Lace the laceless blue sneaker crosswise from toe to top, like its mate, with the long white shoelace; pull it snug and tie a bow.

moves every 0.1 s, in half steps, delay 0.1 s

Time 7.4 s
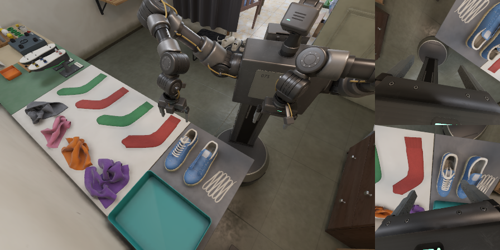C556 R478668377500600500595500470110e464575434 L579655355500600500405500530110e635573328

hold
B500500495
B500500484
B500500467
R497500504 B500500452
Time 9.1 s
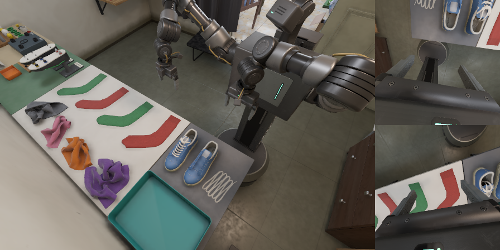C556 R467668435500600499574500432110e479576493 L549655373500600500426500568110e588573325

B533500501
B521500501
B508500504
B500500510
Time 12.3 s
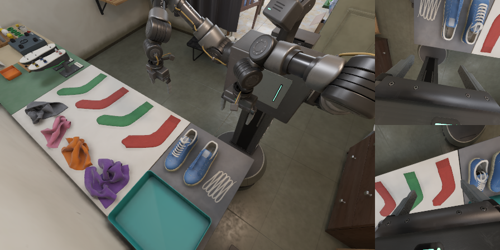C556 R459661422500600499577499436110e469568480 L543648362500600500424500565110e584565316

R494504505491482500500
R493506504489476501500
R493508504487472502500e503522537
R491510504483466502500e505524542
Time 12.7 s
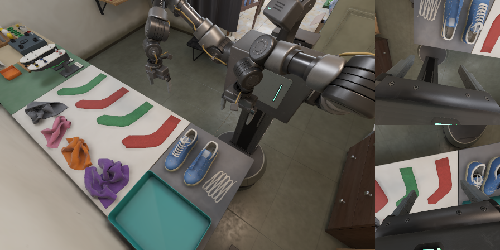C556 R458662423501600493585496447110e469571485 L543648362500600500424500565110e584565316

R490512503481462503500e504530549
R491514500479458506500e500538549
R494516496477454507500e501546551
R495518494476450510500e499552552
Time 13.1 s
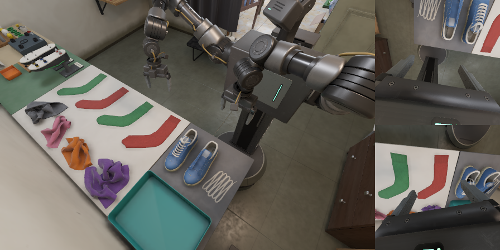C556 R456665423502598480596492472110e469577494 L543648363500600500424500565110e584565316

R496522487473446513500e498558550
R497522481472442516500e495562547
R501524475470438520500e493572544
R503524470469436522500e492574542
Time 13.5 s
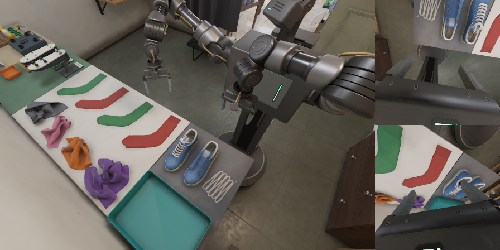C556 R455669420504593463600499510110e469588504 L543648362500600500424500565110e584565316

R506524463467436528500
R509522455467436532500
R513520446464434536500e484584513
R517518440464432540500e480590510
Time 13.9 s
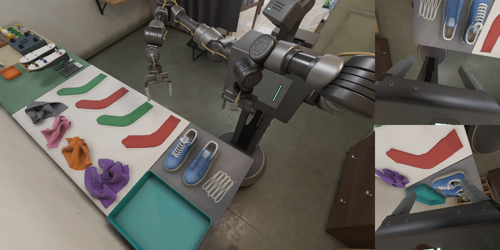C556 R456673413507584446585524548110e467602510 L543648363500600500424500565110e584565316

R519516435463434543500e479586497
R523512430465436547500e475578486
R528508426464436549500e472574480
R531502424462438550500
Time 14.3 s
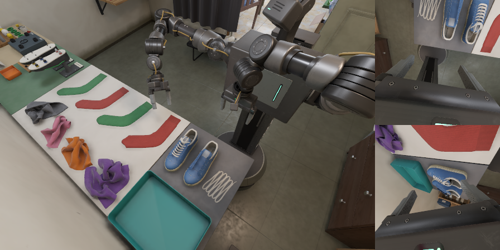C556 R460676400512571431546558568110e463619510 L543647363500600500424500565110e584565316

R533498423463442552500
R538494423464444554500e471558461 Le500500500
R541490426465448555500e472548458
R542488428467450555500e472540453
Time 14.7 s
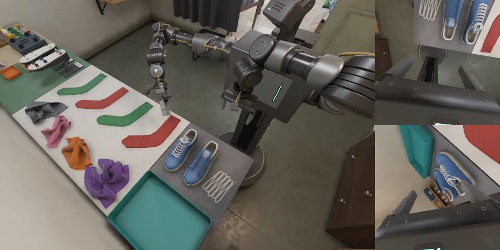C556 R467676385519559421495581559110e457632504 L543648363500600500424500565110e584565316

R542488432468454552500e474536453
R541486435470456551500e474532448
R540486442471460550500e477524449
R540484446474464547500e478518451
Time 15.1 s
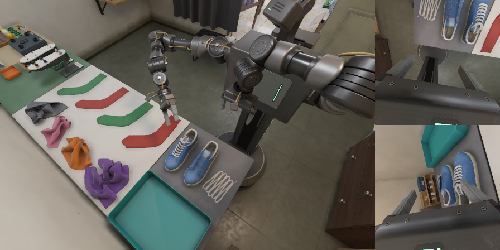C556 R475673372526549416451581532110e452640494 L543648362500600500424500565110e584565316

R539486453476468541500e481514453
R538486459477472538500e484510459
R533488463479476535500e486508462
R530488470482478531500e487504466
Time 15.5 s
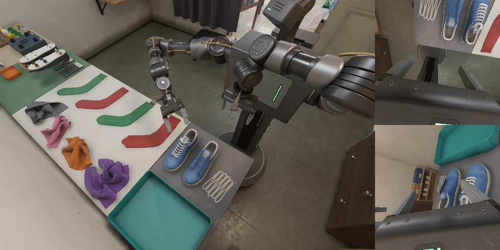C556 R483671363531543415426567507110e448643484 L543648362500600500424500565110e584565316

R523490475486482525500e490502471
R520492481488486521500e493500477
R515494486492490515500
R510496493496494509500
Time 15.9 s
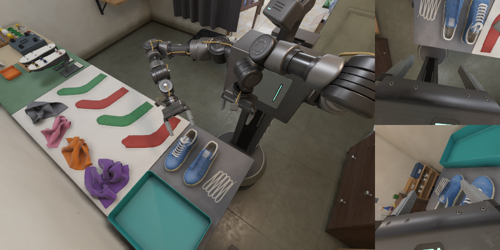C556 R487669358533540415416553492110e446643478 L543648362500600500424500565110e584565316

R503498496497498504500
hold
hold
hold
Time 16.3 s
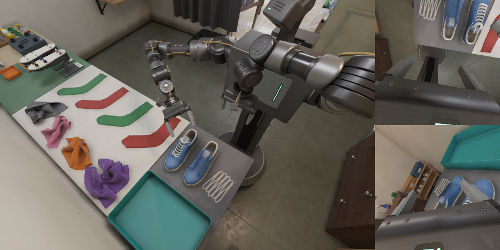C556 R488669358534539415414551490110e446644477 L543648363500600500424500565110e584565316

R518522487500500500460 L496506493500490500460
R534544474500500500460 L493512486501478497460
R546560466500498500460 L487524473503462496460
R545560464500500500460 L480534461502448495460
R546560466500500500460 L473544451502432495460e494522483
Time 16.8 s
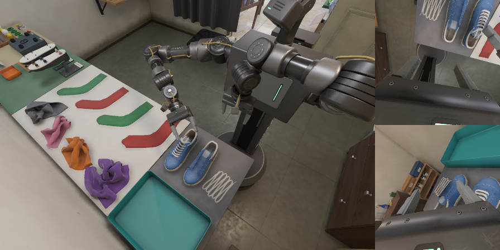C556 R493675354534539415414551489083e446649471 L541650360501600501416501555080e583567314

R543556470500500500460 L470548448504422494460e493524481
R529538481500500500461 L468550445504416494460
L469554442503414492470
R501502497 L468554440500414491500
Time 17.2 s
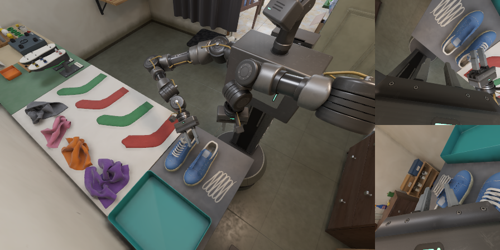C556 R501686348534539415415551489026e447659463 L536659350504600504400504508027e581573309

L468554440500414491500
L469552442499414489500e486540485
L469554442498414487500e484534490
L467552443498416487500
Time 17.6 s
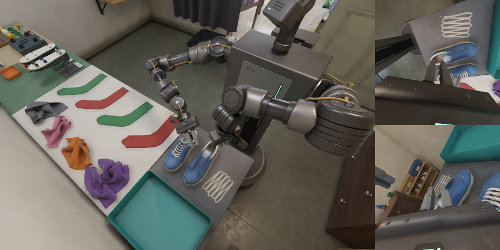C556 R501686348534539415414551489016e447660463 L530669338508599509413511452012e577584304

L467552443496416488500
L468554440496416487500
L469554442496416484500e476544501
L468558449496416484500e471546505
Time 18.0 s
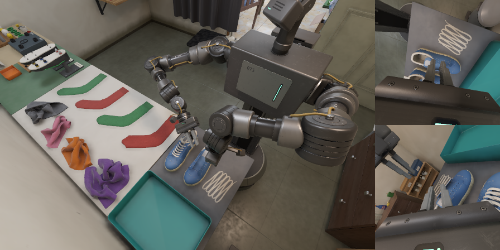C556 R501686348534539415414551489016e447660463 L523680327511599513454516413012e573593302

L470560457495416485500e470552506
L474566470494416483500
L479572479493416481500e464562513
L479578490492416479500e462566519
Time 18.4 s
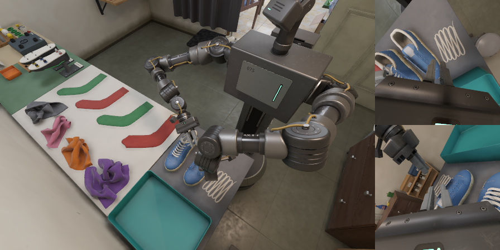C556 R501686348534539415414551489016e447660463 L518691318514598517511516402012e568603302

L480580496492420479500
L482574500493428481500
L485562501492438484500
L488546499494452487500
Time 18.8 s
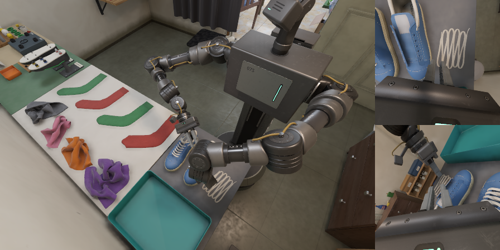C556 R501686348534539415414551489016e447660463 L514707317517596521561507421012e561617306

L491532500496468493500
L497516499498484496500
hold
hold
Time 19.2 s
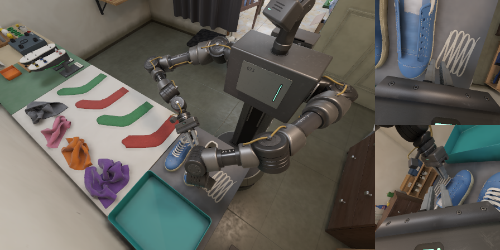C556 R501686348534539415414551489016e447660463 L512714317518596523579500439012e557625309

hold
hold
L499506498500500500497
L498516496
L499528494500498500500
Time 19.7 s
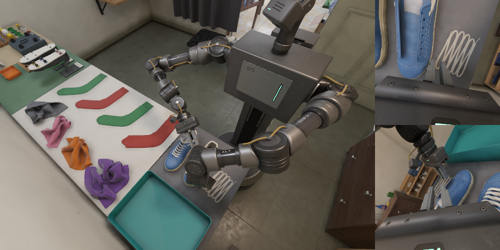C556 R501686348534539415414551489016e447660463 L512714317518596523579500439012e557625309

L498536492
L498540492
L499538494
L501536497
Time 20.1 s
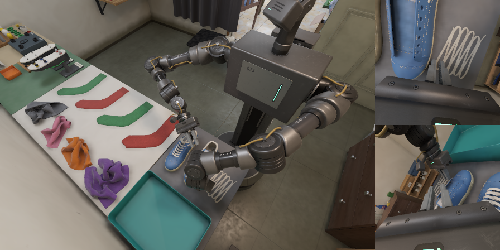C556 R501686348534539415414551489016e447660463 L511720315518596523580500440008e556629311

L500532500
L500526500
L500522500
L499516498
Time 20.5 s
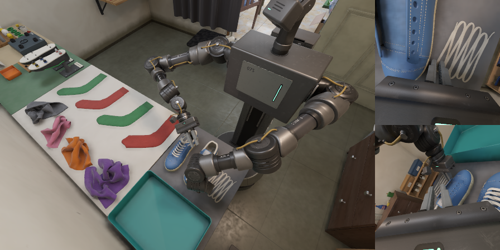C556 R501686348534539415414551489016e447660463 L512727315518596523580500440008e555634312

L500512500500500500492
hold
hold
hold
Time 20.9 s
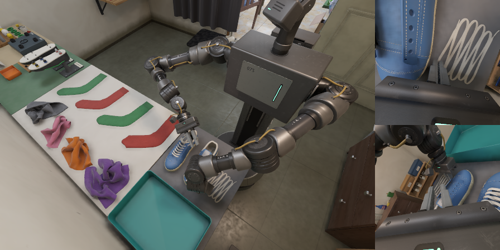C556 R501686348534539415414551489016e447660463 L511729315518596523580500440001e555636313

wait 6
L502494499
L502486499500498500500
L501476497498492501500
L503468496497486499500
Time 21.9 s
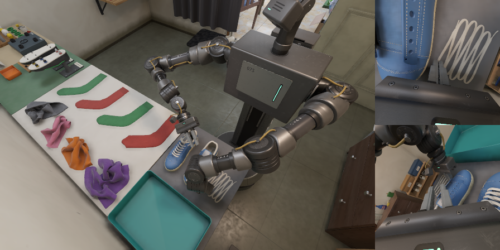C556 R501686348534539415414551489016e447660463 L511728315518596523580500440001e555635313

L504462491494472496500
L507460487490456494500e521470470
L508466480486436494500e532470457
L511470477485424492500e535468458
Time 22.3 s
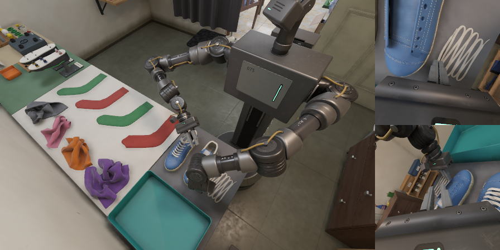C556 R501686348534539415414551489016e447660463 L512721314516596522589496455001e558631308

L513474476482416491500e533470463
L513474478481414489500e528474470
L513474480481412489500e525472474
L513474480482412491500e524476477
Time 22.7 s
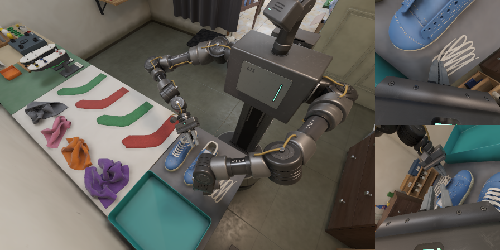C556 R501686348534539415414551489016e447660463 L514716309510598518599488508001e565625300

L513474480482412491500e521474480
L511476481485410492500e519480484
L509476482487408496500e520472486
L505476484486408498500e522480482
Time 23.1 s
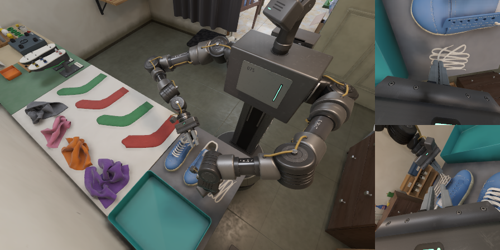C556 R501686348534539415414551489016e447660463 L517711305507599511577487563001e569620296

L504476489486410498500e515476490
L496478493488412499500e509482496
L490482498489416501500e501486502
L486492503492420502500e499492503
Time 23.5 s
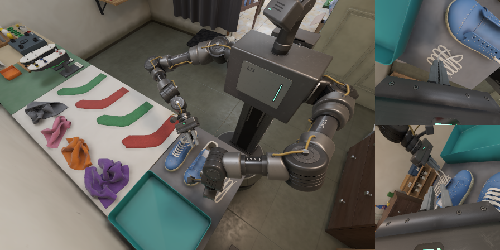C556 R501686348534539415414551489016e447660463 L517706303503600505527494596001e572615294

L489504505492434502500e496500504
L496520506495450503500e495512503
L508538507496470502500
L518550504498484501500
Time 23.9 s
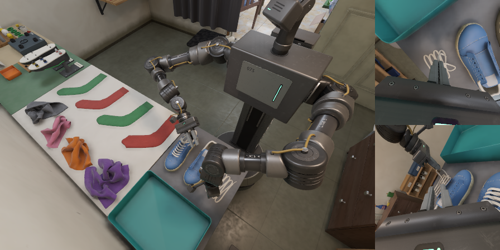C556 R501686348534539415414551489016e447660463 L515707304500600501481499598001e571616295

L528556506
L536554509500498500500
R500500500502500499500 L544552512
R498500496504502498497 L547550514
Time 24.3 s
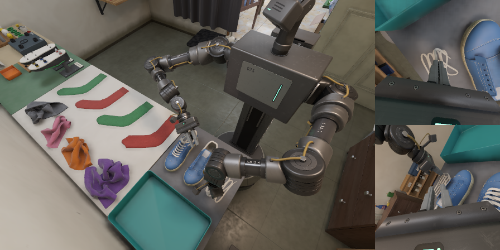C556 R501686348534539415414551489016e447660463 L520717305500600500474500597001e574622292

R493502490512506496500 L544542512
R486504485520510495500e487474466 L538536510
R477508476529516490500e485460443 L528526506
R470510468538520486500 L521520505500500500513
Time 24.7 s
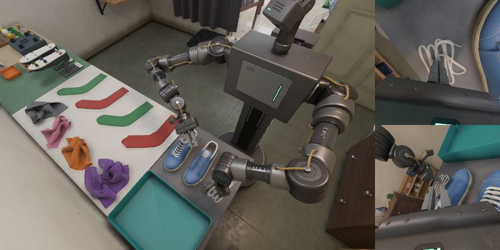C556 R500687346532544416415553496013e446658459 L528725307500600500474500597001e579628288

R465510462546526484500
R462510459549528482500
R461510457552530483500 L500500500
R461512457552530483500 L500498500
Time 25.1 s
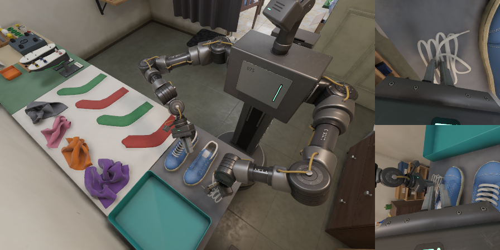C556 R493689339525563427423559524013e443648443 L531728308500600500474500597014e580630287

R462510456550528484500 L503488501
R469512455547526483500 L504476503
R487516451542524486500 L507460510
R510522448532518488500 L512448519e507462496
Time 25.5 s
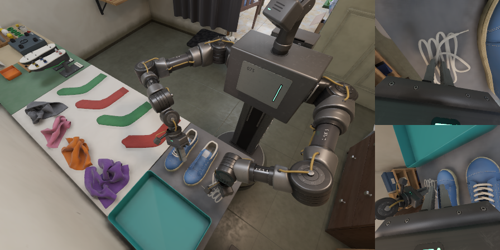C556 R486691331522582447437554557013e445637423 L531726308500600500474500597014e580629287

R536532442521512494500 L517436534e504448500
R556538438512508496500 L521428552
R574544434 L526430570
R581544433503502501500 L527434581e488442517
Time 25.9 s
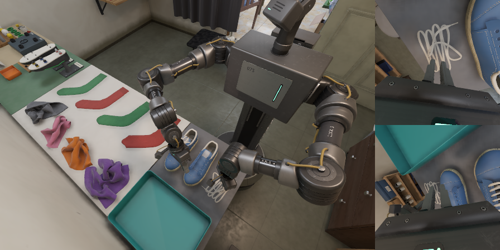C556 R491697319523589459446546571013e453636404 L534714314500600500474500597014e581620287

R578544437504504503500 L526440588500502500500e479434529
R567546446509508504500 L525444586500506500500e476436532
R551548459517514507500 L516452581497514504500
R534548470525520510500 L504464572496524506500
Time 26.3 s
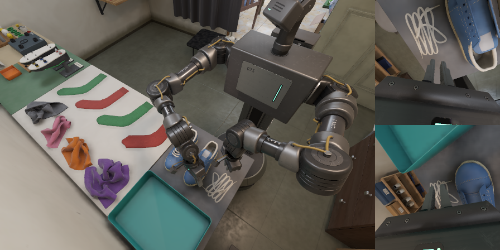C556 R506706307521590462448543574013e465641388 L539702330499600499475501597014e578608291

R517550480535528512500e595482412 L488478562493536513500
R506552490540532513500e606470413 L475488553490546516500
R500546496541530515500e619466420 L465496547487556520500
R497538499536528513500e621476428 L461500542487560520500
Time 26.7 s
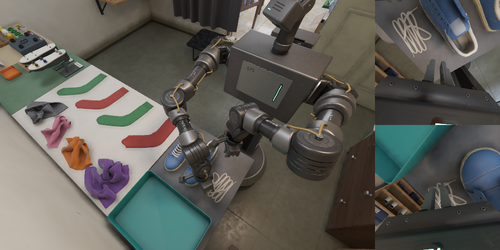C556 R511716303510598480459522589013e483638372 L537697343491599495497504600014e571603299

R497526499525522510500e601490447 L459502538486562521500
R497518499517514507500e581500464 L457502539486562521500
R497508499509508504500 L461502538487556520500
L465502533490548516500
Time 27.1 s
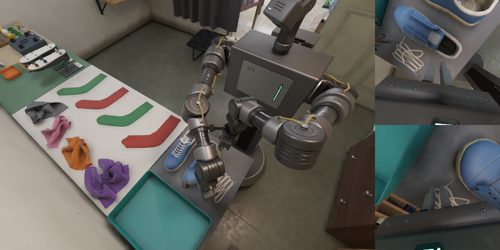C556 R510722303501600499472502596013e503635361 L530697350475597493536516592014e565603305

L476500523493536513500
L483500515494524510500
L493500508496512506500
L497500504
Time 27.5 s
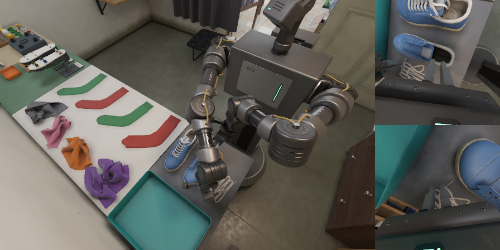C556 R510722303500600500474500597013e506636360 L524697355465594495557525579014e563605307

hold
hold
R499500503500506500497
R498500505500516500500
R496502511500528500500e479492508
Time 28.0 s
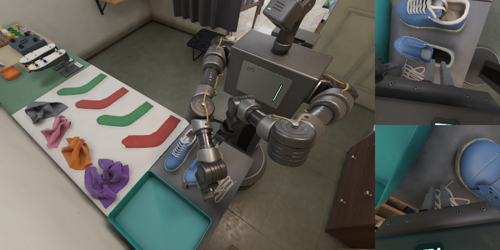C556 R510722303500600500475500597013e505636360 L524698356464593495558526577014e563605307

R495502516500540500500e470486513
R494502519500550500500e468486512
R495502521500558500500e469490513
R494504523500564500500e467492514
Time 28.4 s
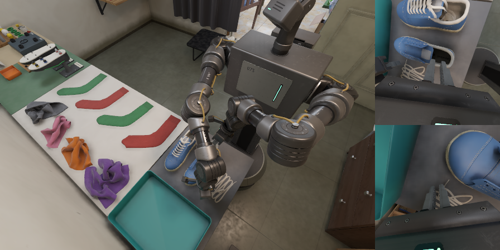C556 R509723305500600500499500600010e500634362 L524698356464593495558526577014e563605307

R495504525500564500500e466496517
R495504525500564500500e469498513
R496506522500560500500e474498515 L500500500
R497510517500550500500
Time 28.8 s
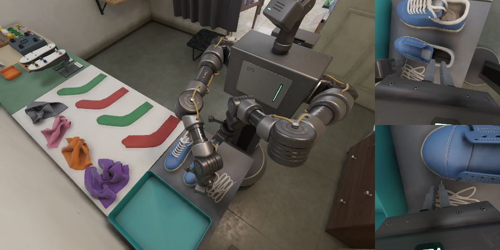C556 R508723310500600500541500591010e494633365 L524697356464593495558526577014e563605307

R498516514500540500500
R500520509500528500500e495510503
R499522507500516500500e498504501
R499518503500506500500
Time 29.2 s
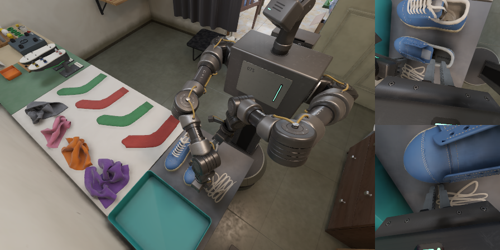C556 R508726313500600500565500576010e491634367 L524697356464593495558526577014e563605307

R501516502
R500512500
R500508500500500500490
R500504500
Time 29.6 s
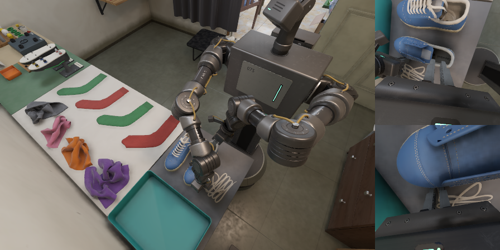C556 R508730313500600500567500574010e491636366 L524697356464593495558526577014e563605307

hold
hold
hold
hold
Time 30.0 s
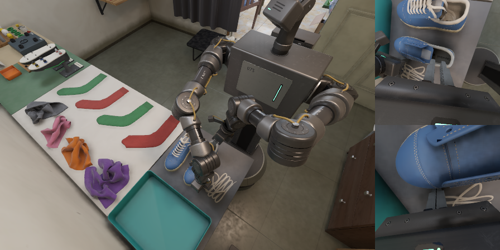C556 R508730313500600500567500574000e491636366 L524697356464593495558526577014e563605307

hold
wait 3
R500498500500498500500
R499496498500496500500
R497494495500488500500
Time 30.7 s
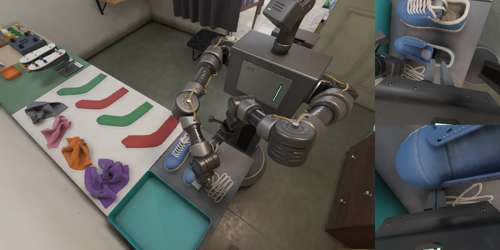C556 R508730313500600500567500574000e491636366 L524697356464593495558526577014e563605307

R496492493500482500500
R495494489500474500500
R493496486500468500500
R492498484500462500500
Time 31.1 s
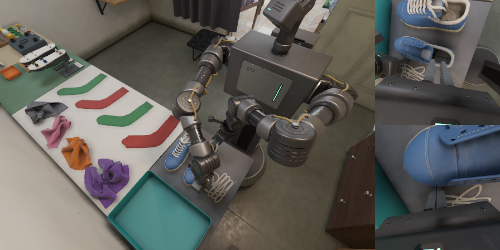C556 R507729312500600500559500581000e492634366 L524697356464593495558526577014e563605307

R489498483500460500500
R489498483500460500500
R489500483500460500500
R488500481500460500500
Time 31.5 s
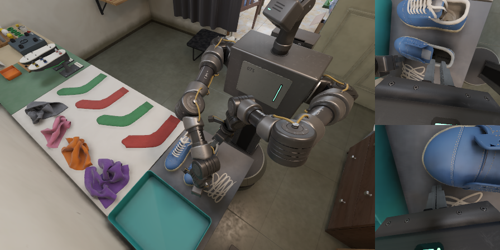C556 R505728308500600500536500593000e496633364 L524697356464593495558526577014e563605307

R490500480500460500500
R491498482500462500500
R494500483498462501500
R492502484498462501500
